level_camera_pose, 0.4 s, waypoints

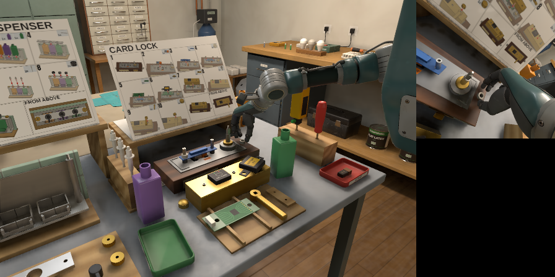R 110 416 877, -1 100 0, -56 0 83, 28, tips 15 25 125, 24 68 125, 6 68 125, -10 40 66, -21 39 59. Camera 1288, -1 44 90, 100 1 0
R527604469499600500444500583028t500500500i500500500m500500500r500500500l500500500

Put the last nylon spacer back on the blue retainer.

R528607469499600500444500583028t499501500m500501500l501499499
